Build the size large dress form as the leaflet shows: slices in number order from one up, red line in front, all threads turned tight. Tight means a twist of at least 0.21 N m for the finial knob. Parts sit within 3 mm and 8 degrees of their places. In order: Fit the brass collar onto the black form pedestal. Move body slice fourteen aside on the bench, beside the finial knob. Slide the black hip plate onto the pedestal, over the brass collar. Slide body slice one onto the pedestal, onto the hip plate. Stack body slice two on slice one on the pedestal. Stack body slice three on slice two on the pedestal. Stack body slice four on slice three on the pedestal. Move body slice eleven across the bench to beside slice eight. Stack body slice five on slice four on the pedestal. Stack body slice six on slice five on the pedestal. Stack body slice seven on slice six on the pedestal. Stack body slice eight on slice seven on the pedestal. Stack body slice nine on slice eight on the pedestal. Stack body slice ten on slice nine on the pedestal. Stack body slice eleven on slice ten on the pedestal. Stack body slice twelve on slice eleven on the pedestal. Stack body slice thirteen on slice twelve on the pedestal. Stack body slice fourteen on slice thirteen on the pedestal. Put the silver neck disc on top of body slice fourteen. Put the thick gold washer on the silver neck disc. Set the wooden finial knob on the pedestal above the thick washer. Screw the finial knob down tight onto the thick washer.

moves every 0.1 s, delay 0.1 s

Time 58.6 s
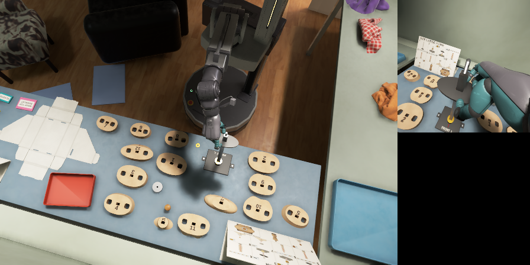C570 R528767336542590488474500404023t514517610i517577607m507532570r493529564l483531556e515732393

R499552500
R500552500
R500551500t504528490
R500552500500499500500
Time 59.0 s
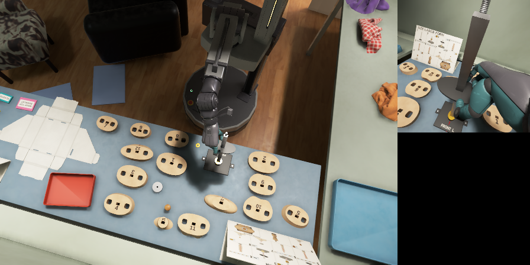C570 R528790336543590488474500404023t514517610i517577607m507532570r493529564l483531556e515750394

R500552500
R500552500
R500552500
R500552500
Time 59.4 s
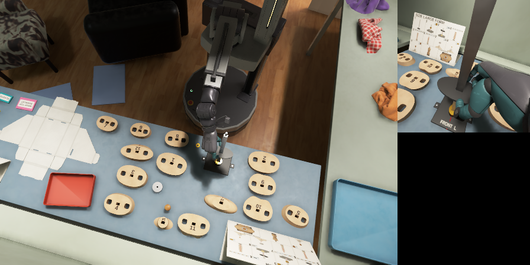C570 R528813336543590488475500403023t514517610i516577607m507532570r493529564l483531556e515769394

R500552500t505528489i505474487
R500550500
R501547500
R502540500
